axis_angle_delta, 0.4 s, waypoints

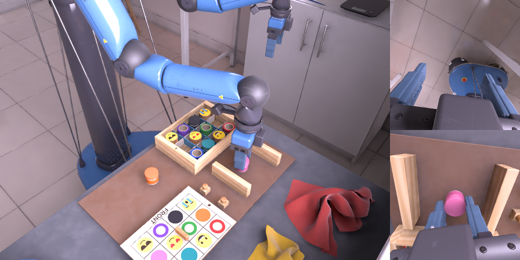R 553 -216 804, 0 0 -100, 0 -100 0, 35. L 481 300 855, 0 0 -100, 0 -100 0, 94. Base. Camera 702 -821 1490, -31 65 -69, 90 43 0

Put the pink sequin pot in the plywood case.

right position: 0.0 0.0 0.4; gripper: 3.2
base: 0.0 0.0 0.0
